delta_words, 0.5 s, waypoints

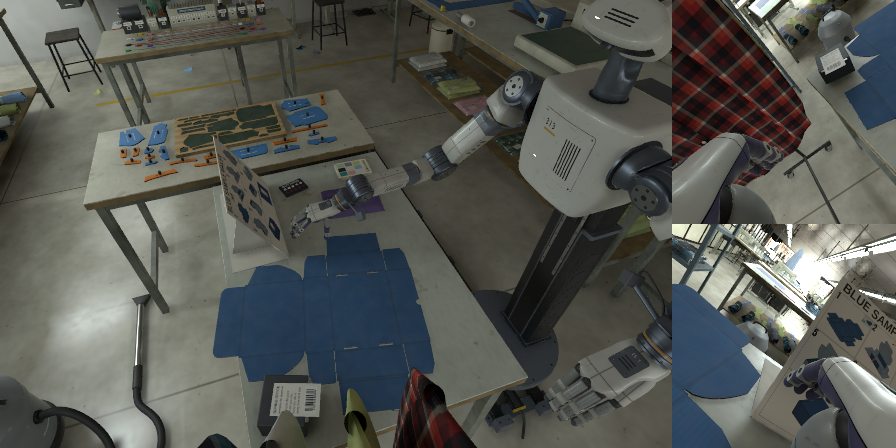R -116 929 874, -36 93 -10, -90 -38 -24, 96, tips 15 -9 124, 21 104 125, 4 105 125, -12 105 122, -28 103 103. L 397 693 274, 0 100 0, 96 -1 29, 96, tips 15 12 123, 21 -106 124, 4 -106 125, -13 -107 122, -28 -104 102. Base. Camera 1799, -3 71 70, 100 4 0

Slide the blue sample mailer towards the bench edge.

R left 1 tipaway 0 close 9t500504500i500495501m500493500r500494500l500495502 L left 102 down 66 away 36 ccw 1t500500500 B500500500
